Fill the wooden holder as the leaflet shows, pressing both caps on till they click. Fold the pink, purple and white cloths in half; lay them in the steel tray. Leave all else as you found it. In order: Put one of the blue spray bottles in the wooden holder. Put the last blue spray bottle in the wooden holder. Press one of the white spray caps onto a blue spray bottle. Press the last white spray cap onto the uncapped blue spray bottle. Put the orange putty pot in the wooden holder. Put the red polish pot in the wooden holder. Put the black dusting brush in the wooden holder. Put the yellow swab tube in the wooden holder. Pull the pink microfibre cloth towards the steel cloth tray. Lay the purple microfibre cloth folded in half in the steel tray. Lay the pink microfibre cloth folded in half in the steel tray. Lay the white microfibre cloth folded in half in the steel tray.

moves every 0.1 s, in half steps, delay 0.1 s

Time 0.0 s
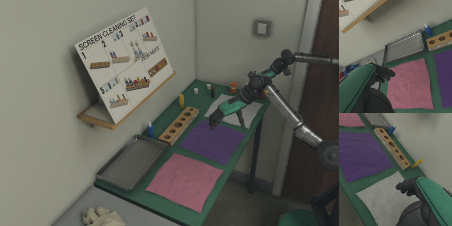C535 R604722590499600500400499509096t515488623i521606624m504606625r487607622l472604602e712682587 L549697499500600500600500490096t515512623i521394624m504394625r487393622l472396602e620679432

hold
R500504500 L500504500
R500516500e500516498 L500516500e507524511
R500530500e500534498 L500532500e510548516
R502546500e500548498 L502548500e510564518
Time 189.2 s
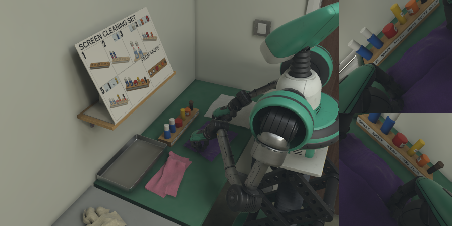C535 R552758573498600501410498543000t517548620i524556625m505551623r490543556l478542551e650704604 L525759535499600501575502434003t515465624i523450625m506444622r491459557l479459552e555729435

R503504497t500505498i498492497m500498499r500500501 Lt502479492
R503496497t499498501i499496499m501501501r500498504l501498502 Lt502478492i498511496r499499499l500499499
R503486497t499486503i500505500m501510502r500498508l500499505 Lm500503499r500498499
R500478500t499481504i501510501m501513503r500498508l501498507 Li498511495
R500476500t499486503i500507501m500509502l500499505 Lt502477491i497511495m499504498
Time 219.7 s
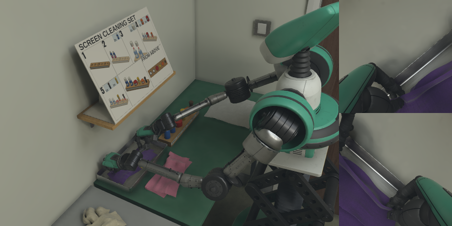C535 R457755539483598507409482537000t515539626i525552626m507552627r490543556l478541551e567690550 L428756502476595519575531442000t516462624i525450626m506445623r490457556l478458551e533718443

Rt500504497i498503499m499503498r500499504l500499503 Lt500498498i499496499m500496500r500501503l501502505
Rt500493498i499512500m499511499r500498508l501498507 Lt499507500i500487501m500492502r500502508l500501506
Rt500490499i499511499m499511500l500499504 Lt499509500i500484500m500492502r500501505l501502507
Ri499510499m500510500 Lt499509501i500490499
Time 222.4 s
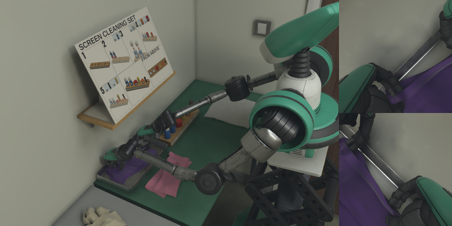C535 R458755539486599505406485529019t515530624i524563626m506564625r490540566l479540560e568691555 L433754505491599508573512433017t515469625i524437625m506438626r490459566l479461559e528713445

R502500500500500498500 L500516500
R502500501 L500510500
hold
hold
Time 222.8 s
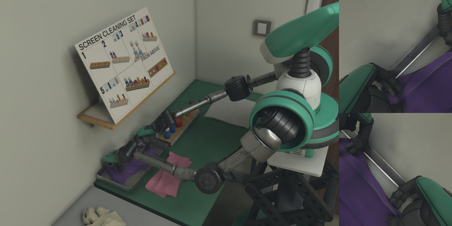C535 R459755539487599505405486529018t515530625i524563626m506564625r490540566l479540560e568691555 L433757505492599507573511432017t515469625i524437625m506438626r490459566l479461559e528713446

hold
Rt500504500i500496500m500498500
Rt500506500i500494500m500495500
Rt500506500i500494500
Rt500506500i500494500m500495500
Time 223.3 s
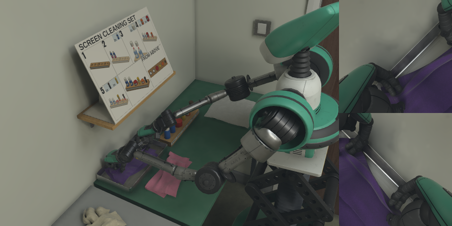C535 R459756539487599505405486529009t515535625i524558626m506560625r490540566l479540560e568691555 L433757505492599507573511433017t515469625i524437625m506438626r490459566l479461559e528713446

Rt500506500i500494500m500495500
Rt500506499i500493499m500495500
Rt500507499i500493499m500495500
Rt500507499i499493498m500494499
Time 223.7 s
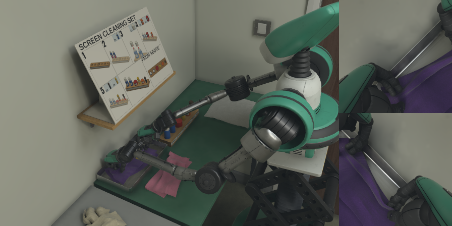C535 R459756539487599505405486529000t515539625i525553626m506556626r490540566l479540560e568691555 L433757505492599507573511433017t515469625i524437625m506438626r490459566l479461559e528713446

Rt500503499m500493499
Ri499497499m500493499
Rm500492498
Rt501513496i498495498m499495496r500500499l500500499
